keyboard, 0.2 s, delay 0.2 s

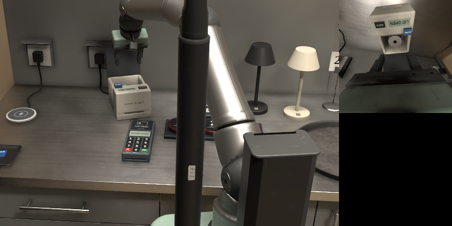R -131 608 1556, -10 92 38, -96 0 -26, 63. Base. Camera 790, 1 46 89, 100 -1 0

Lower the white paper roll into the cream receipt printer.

> d5 r15 s18 i1 j1 z47
